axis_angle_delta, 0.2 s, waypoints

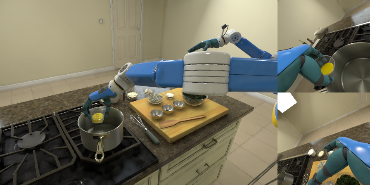R 609 -126 377, 16 91 -38, 93 -27 -26, 96, tips 15 -12 123, 21 106 124, 4 106 125. L 652 562 208, 6 18 -98, -55 -81 -18, 48, tips 15 -12 125, 21 -76 125, 4 -75 125. Camera 118 851 618, 63 -63 -46, -70 -72 2

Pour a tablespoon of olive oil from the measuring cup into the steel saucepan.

right position: 0.0 0.0 0.0; rotation: 0.56 -0.82 -0.08 0.1
left position: 0.0 -0.2 0.1; gripper: 3.4; thumb: 0.1 -1.1 -0.1; index: 0.0 0.6 0.0; middle: 0.0 0.2 0.0
